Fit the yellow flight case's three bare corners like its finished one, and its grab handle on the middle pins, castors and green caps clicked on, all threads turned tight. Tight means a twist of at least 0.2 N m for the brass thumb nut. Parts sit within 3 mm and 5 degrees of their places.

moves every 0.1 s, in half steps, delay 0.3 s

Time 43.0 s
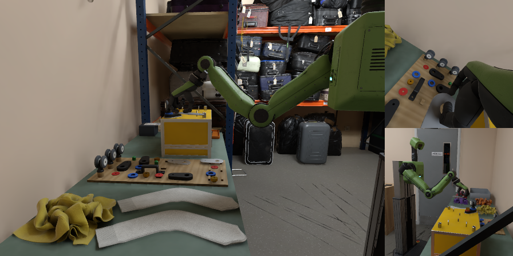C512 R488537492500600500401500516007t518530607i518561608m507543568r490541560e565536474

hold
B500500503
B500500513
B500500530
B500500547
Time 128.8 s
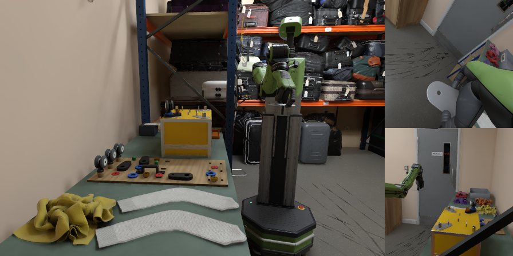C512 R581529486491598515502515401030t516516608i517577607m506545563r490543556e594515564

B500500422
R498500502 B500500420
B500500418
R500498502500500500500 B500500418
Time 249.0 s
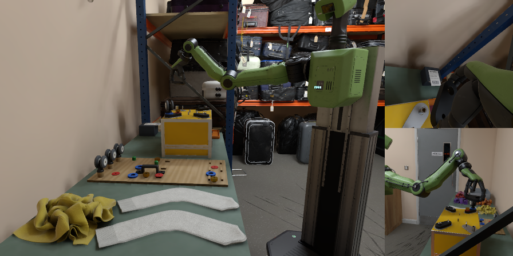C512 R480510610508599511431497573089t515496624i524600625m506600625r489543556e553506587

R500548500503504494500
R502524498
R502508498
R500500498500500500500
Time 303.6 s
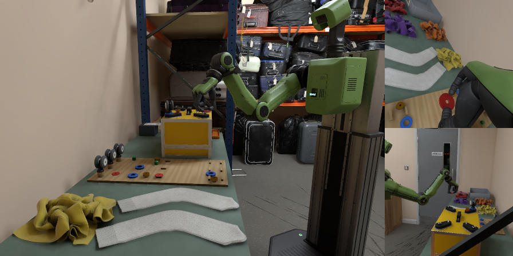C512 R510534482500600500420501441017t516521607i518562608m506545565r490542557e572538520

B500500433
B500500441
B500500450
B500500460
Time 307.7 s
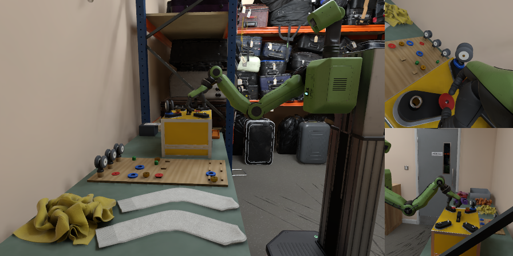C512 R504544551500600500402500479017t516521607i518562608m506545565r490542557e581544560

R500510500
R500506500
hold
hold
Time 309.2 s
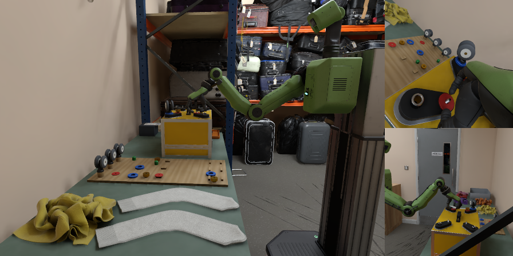C512 R505546551500600500402500479022t516518607i518565608m506545565r490542558e582546560

R500492500m500500503r500499503
R500480500
R500464500r500500501
R500460500r500500501
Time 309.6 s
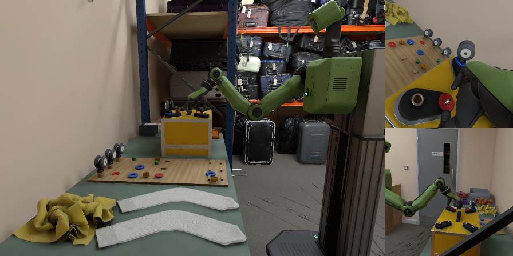C512 R505546551500600500402500479027t516517607i516576608m506543572r490541564e582546560

R500468500
R500480500500500500500
hold
R500498500
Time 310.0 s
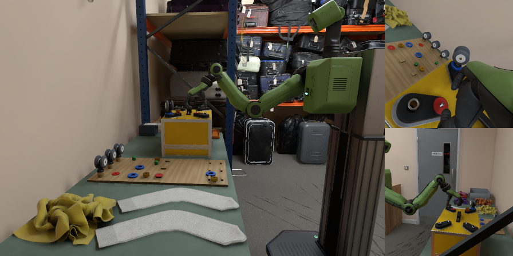C512 R505539551500600500402500479027t516518607i516575608m506544574r490540566e579542560

hold
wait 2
B500500502
B500500508
B500500518
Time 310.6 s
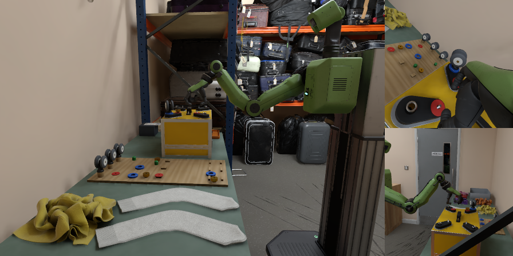C512 R505537551500600500402500480026t516518607i516575608m506544574r490540566e578540560

B500500528
R501500496 B500500537
B500500545
R500500498 B500500552
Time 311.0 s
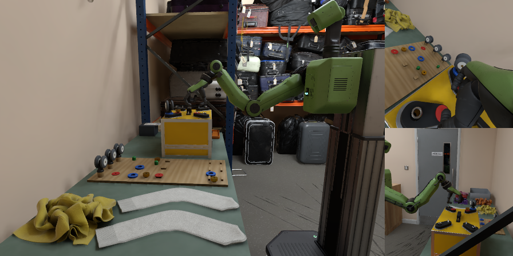C512 R504537546500600500403500476026t516518607i516575608m506544574r490540566e578540558

B500500559
B500500565
R498498498 B500500570
B500500575
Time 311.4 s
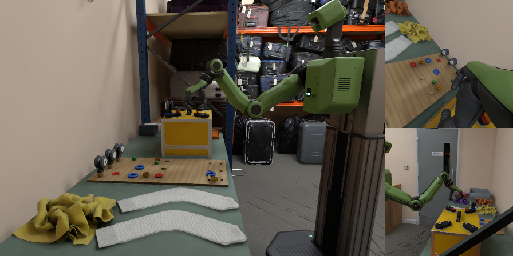C512 R503537522500600500407500462026t516518607i516575608m506544574r490540566e574540546

R500500498 B500500578
B500500579
R502500500 B500500581
B500500581
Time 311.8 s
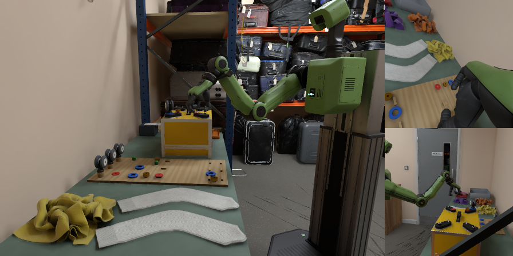C512 R508537485500600500418500443026t516518607i516575608m506544574r490540566e573540525

B500500580
B500500578
B500500574
B500500570
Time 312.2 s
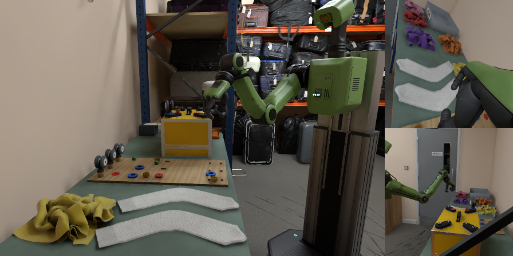C512 R523537448500600500434500425026t516518607i516575608m506544574r490540566e576540502

B500500565
B500500558
B500500551
B500500543
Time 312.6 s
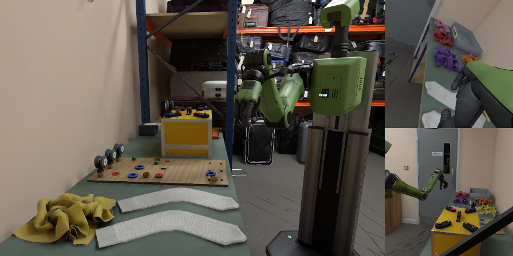C512 R544537417500600500452500412026t516518607i516575608m506544574r490540566e584540482

R500500502 B500500535
B500500526
R500500502 B500500516
R498500502 B500500507
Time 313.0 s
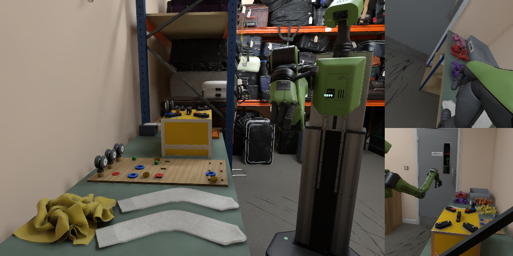C512 R562537400500600500466500406026t516518607i516575608m506544574r490540566e592540469

B504500502
B513500500
B525500499
B536500499
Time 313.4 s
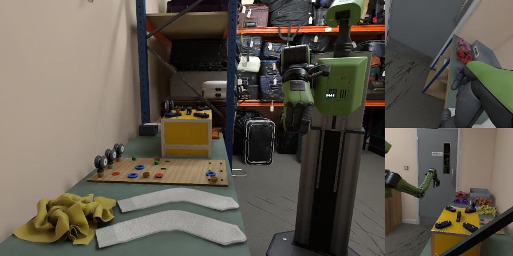C512 R567537396500600500470500405026t516518607i516575608m506544574r490540566e596540465

R497504493 B546500500
B554500500
B559500500
B563500500
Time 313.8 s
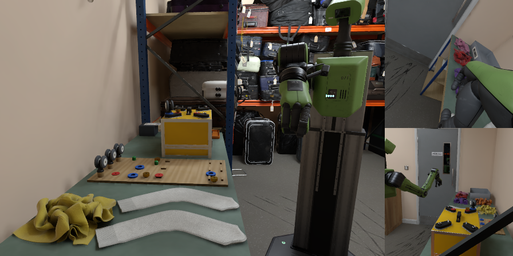C512 R561537386500600500470500405026t516518607i516575608m506544574r490540566e590540457

B565500501
B565500501
B563500500
B560500500
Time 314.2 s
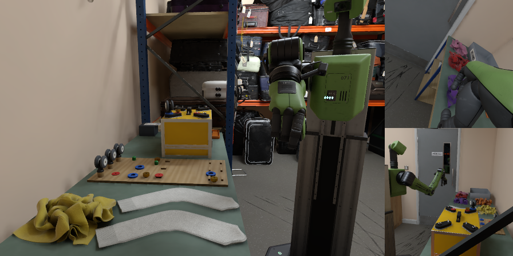C512 R547537363500600500470500405026t516518607i516575608m506544574r490540566e577540435

B554500500
B546500500
B537500500
B527500500
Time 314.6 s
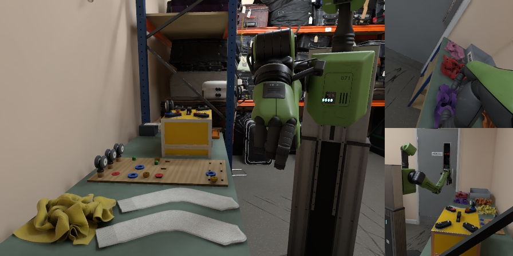C512 R532537340500600500470500405026t516518607i516575608m506544574r490540566e563540411

B516500500
B506500498
B500500487
B499500472
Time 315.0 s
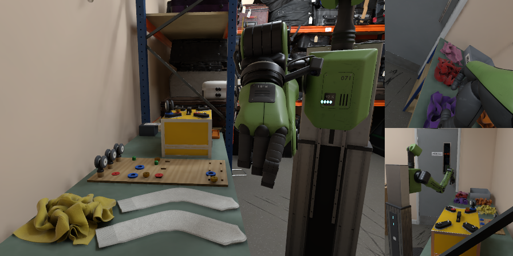C512 R524537327500600500470500405026t516518607i516575608m506544574r490540566e554540397

R497500504 B500500465
B500500472
R500502498
hold
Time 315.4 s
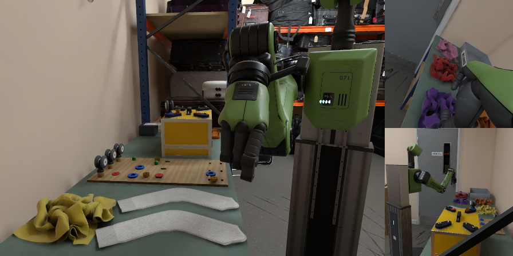C512 R518536333500600500465500406026t516518607i516575608m506544574r490540566e550540399

hold
hold
hold
hold
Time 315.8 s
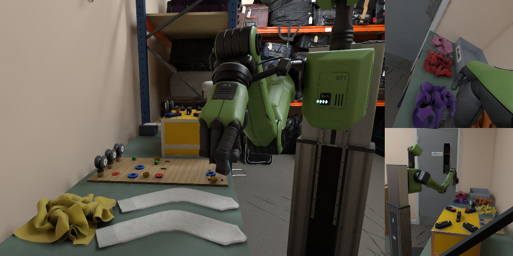C512 R513537337500600500461500408026t516518607i516575608m506544574r490540566e548540403

hold
R493506503500504498500i500501500
R480514509503510496500t500499500
R463528521505520493500
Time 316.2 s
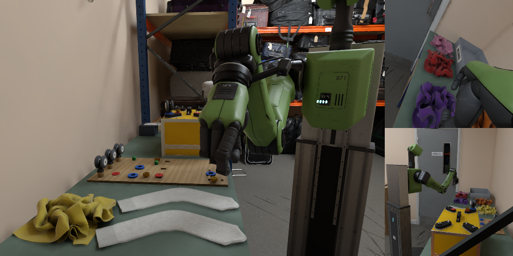C512 R513537337500600500462500408026t516518607i516575608m506544574r490540566e548540403

R447538531505528491500
R440544536508532489500
R438546540508534489500
R435546543508536489500
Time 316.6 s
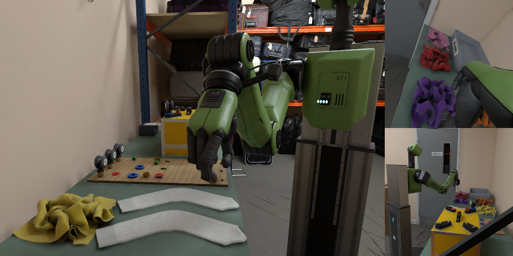C512 R506542341505600502449505414028t517517607i516576608m506544574r490540566e543542406

R435544547507536491500
R436542551505536493500
R438542554505536493500
R437540556505536493500
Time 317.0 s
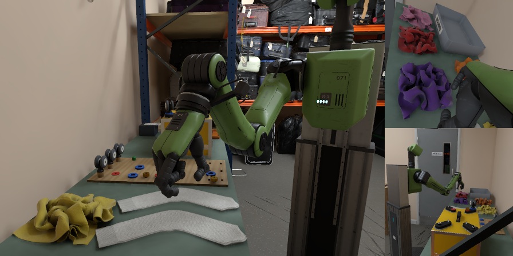C512 R493552350515599506429514431028t517517607i516576608m506544574r490540566e536544413

R437538558505538493500
R439536560505538495500
R440534564505536497500
R442532566505536497500
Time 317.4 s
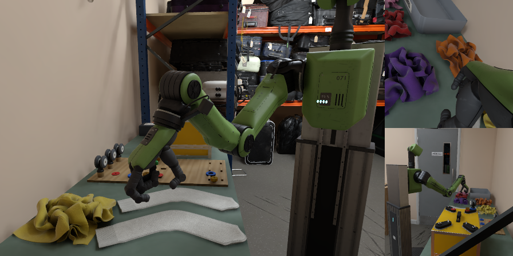C512 R481560360521598505416520450028t517517607i516576608m506544574r490540566e531546419

R444532569505536497500
R445530571504536499500
R445528573504538499500
R447524575504538501500
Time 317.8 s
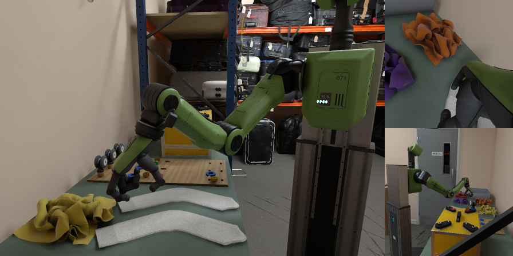C512 R467568375525597501405525480028t517517607i516576608m506544574r490540566e523547430

R448522577504536501500
R450520580504536501500
R452518582504538503500
R453516584503538505500
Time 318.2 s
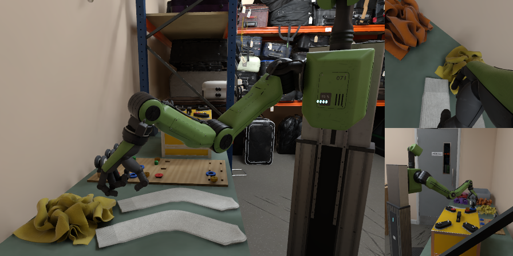C512 R457573389525597497403526505028t517517607i516576608m506544574r490540566e519547436

R455514586503536505500
R457512587503536505500
R459508587503536507500
R461506589503536507500
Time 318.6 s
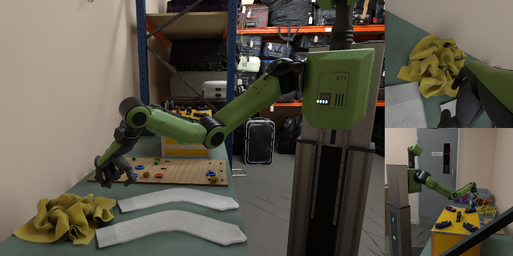C512 R446577407522597493409523533028t517517607i516576608m506544574r490540566e514547446

R463504592505536509500
R464500594505536509500
R466498594505536509500
R470494595505536511500
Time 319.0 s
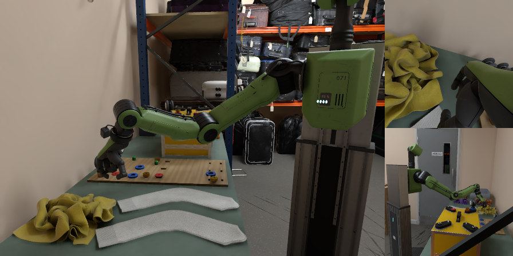C512 R436579428514598490422517560028t517517607i516576608m506544574r490540566e509544457

R472492595504536513500
R474490595504536513500
R476486596504536513500
R478484596504534513500
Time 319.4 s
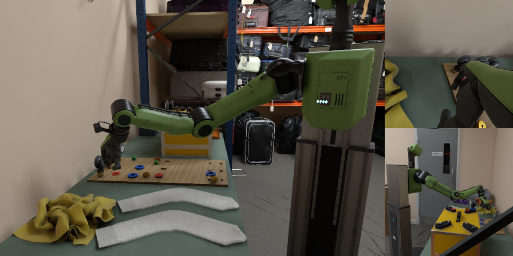C512 R429578446506599491438511578028t517517607i516576608m506544574r490540566e507542464

R480486594504532513500
R487502579504528513500
R491522559503522510500
R495544532501512506500
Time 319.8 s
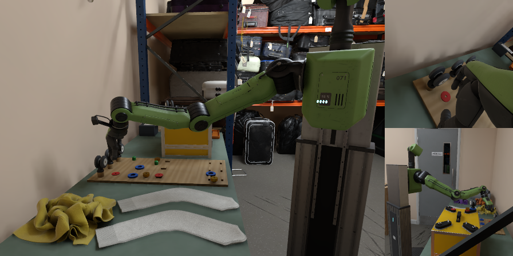C512 R423576467494600494460503592028t517517607i516576608m506544574r490540566e505538473

R500554514
R502544502
R502524500
hold
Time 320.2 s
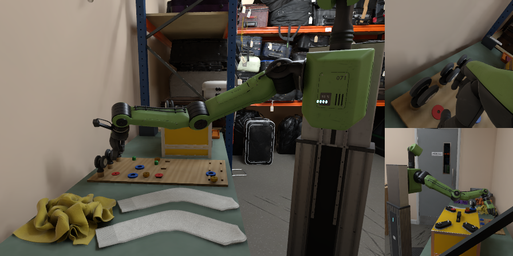C512 R421582478487599496473500596028t517517607i516576608m506544574r490540566e505537478

hold
hold
R500500498
hold
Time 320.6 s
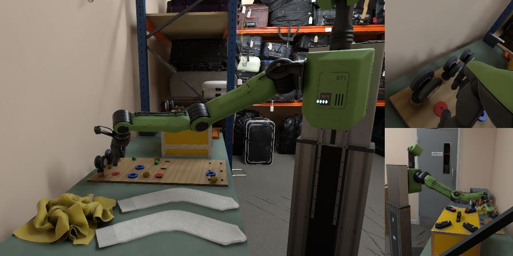C512 R421587478487599496472500596028t517517607i516576608m506544574r490540566e506539478

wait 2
R500508500500498500500
R500518500
R500532500500496502500
R500540498500492502500
R500538498500492500500
R500532500500494500500
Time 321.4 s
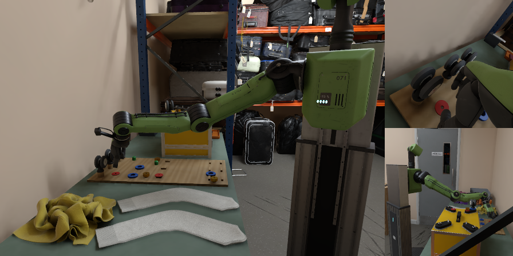C512 R421589478487599496472500596028t517517607i516576608m506544574r490540566e506540477

R500520500500496502500
R500512500500498500500
R500504500500498500500
hold
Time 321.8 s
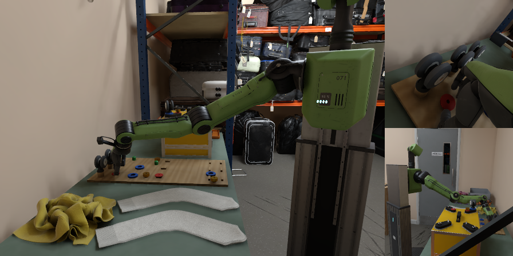C512 R421597478487599495467500594028t517517607i516576608m506544574r490540566e508542477

Rt499500500
hold
hold
Rt500505500i500495500
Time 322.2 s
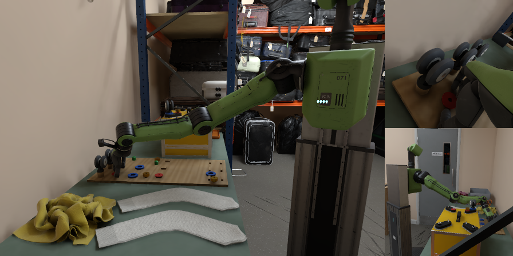C512 R421598478487599495465500594028t516517607i516576608m506544574r490540566e508543477

hold
Ri501495500
Rt501503500i501495500
Ri501495500
Rt500501500i500495500
Rt499497500i500495500
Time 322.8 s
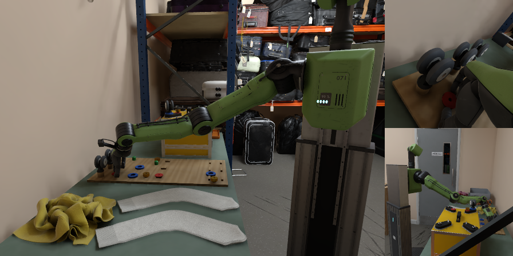C512 R421598478487599495465500594021t516521606i517571608m506544574r490540566e508543477

Ri500495500
Ri501495500
Ri501495500
Ri501495500
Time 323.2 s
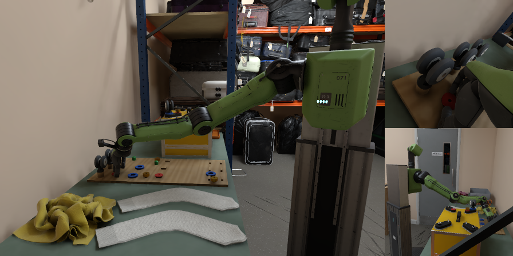C512 R421598478487599495465500594017t517522606i517565608m506544574r490540566e508543477

Rt500502500i500499499
Rt501505499i500498498m500500497r500500497
hold
R500500500t501504499i501495498m500500497r500500497
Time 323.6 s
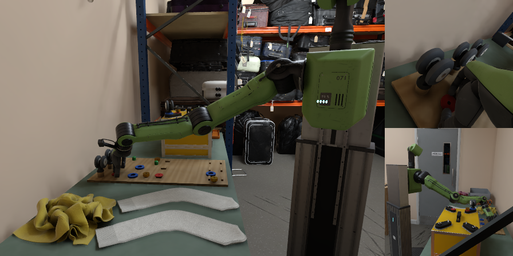C512 R421598478487599495465500594018t516519606i518560608m506543574r490540566e508543477

R500498500t500503499m500500497r500500497
R500490500500502500500m500500497r500500497
R500478500500506500500t499502498m500500497r500500497
R500464500500506500500
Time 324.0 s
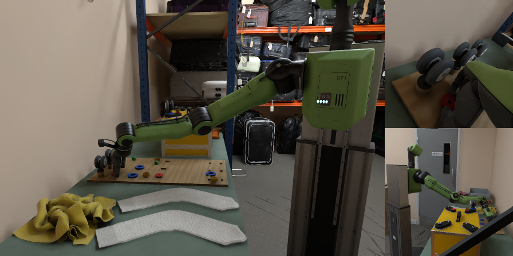C512 R421598478487599495465500594016t517522607i518563608m506544571r490540563e508543477

R500454498500508500500m500500497r500501498
R500456498500508500500
R502468500
R500482500t499502499m500501499r500501499
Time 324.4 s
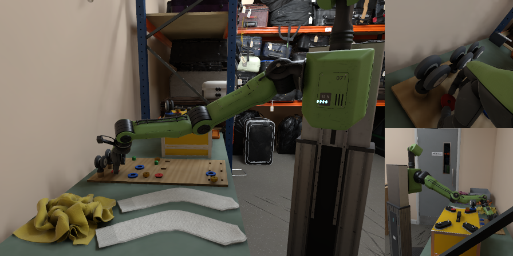C512 R421594478487599496468500595016t517522607i518563609m506544568r490540560e507542477

R500494500
hold
hold
hold
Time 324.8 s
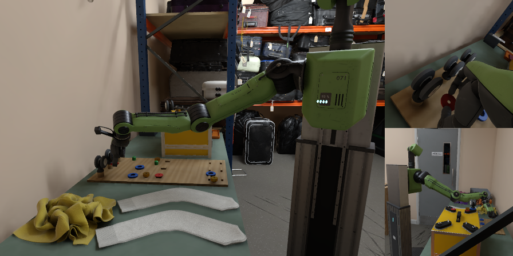C512 R421587478486599496472500596016t517522607i518563609m506544565r490542558e506540478

hold
R500484500
R501468496
R498452484498494498500
R496448469497488495500
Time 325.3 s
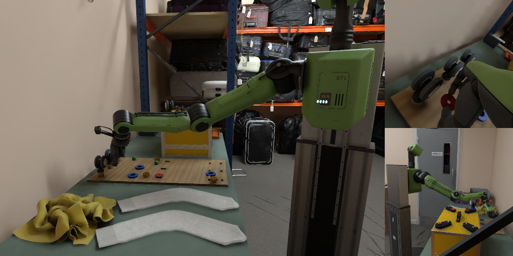C512 R421586478487599496472500596016t517522607i518563609m506545565r490542558e506540478

R492456446495478493500
R490470428493468493500
R489474420493464493500
R489472420493464495500
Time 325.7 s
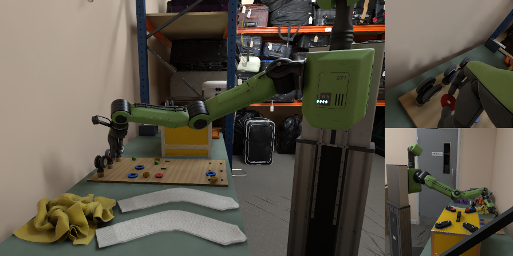C512 R420576473489599494466502594016t517522607i518563609m506545565r490542558e505537477

R489470420493462495500
R489466420494462497500
R491462420494462499500
R493456420496462501500
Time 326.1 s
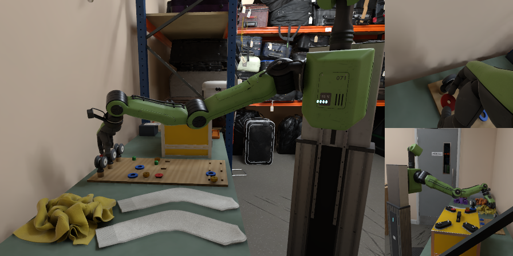C512 R418570456497599487442509581016t517522607i518563609m506545565r490542558e503534469

R495452421496462501500
R495450422497462504500
R497446425497462506500
R499444425499462506500
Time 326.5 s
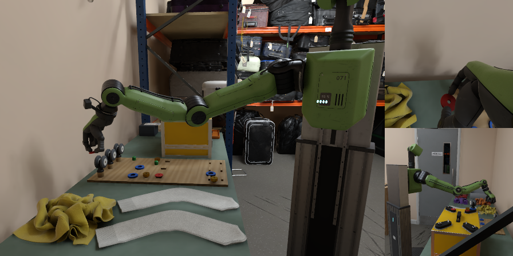C512 R417561438502599484422511561016t517522607i518563609m506545565r490542558e502530461

R500440427499464508500
R500438427499464508500
R502436432501464510500
R503438440501468510500
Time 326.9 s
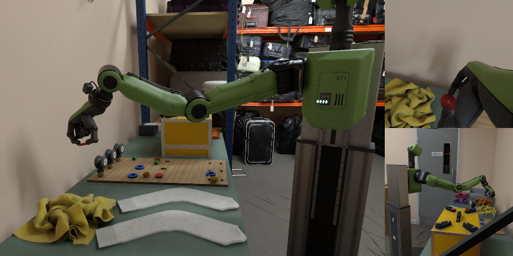C512 R416550422503599484407509536016t517522607i518563609m506545565r490542558e502525452

R504452456501476508500
R502472474501486506500
R500488488
hold
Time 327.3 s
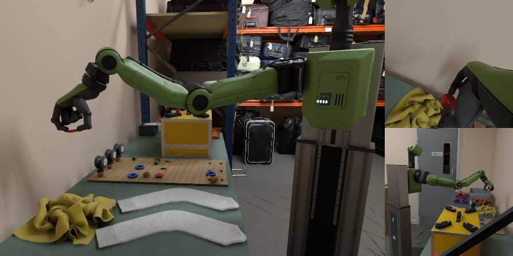C512 R417536408500599485401501510016t517522607i518563609m506545565r490542558e502517444

R500498498
R500498498500500500500
hold
B500500495
B500500487
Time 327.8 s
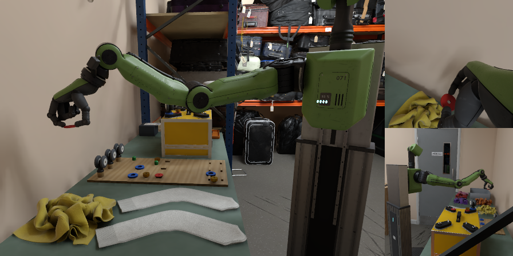C512 R417534406499599485400500508016t517522607i518563609m506545565r490542558e502516443

B500500476
R499500504 B500500467
B500500458
R500500502t498502499i501493497 B500500451
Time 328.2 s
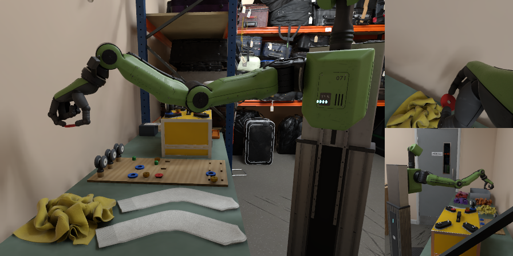C512 R416534409498599485400500509016t517522607i518563609m506545565r490542558e502516445

R500500502 B500500443
B500500436
B500500431
R500498502 B500500427
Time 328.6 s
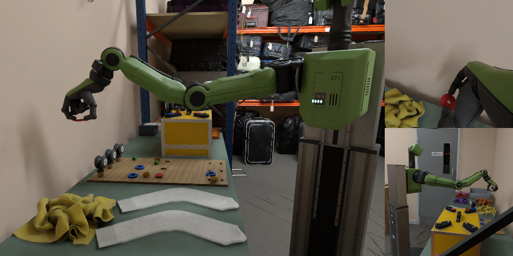C512 R411534440496599485403500523016t517522607i518562609m506545565r490542558e501516466

B500500423
R502498500 B500500421
B500500420
B500500420
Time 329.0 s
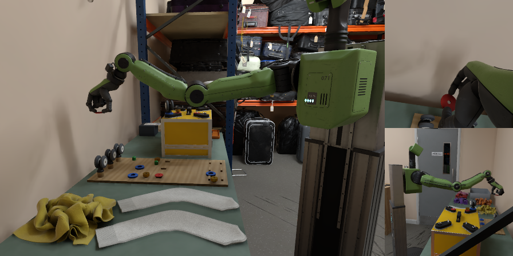C512 R412534487493599486410500543016t516522607i518562609m506545565r490542558e506516493

B500500421
B500500422
B500500426
B500500431
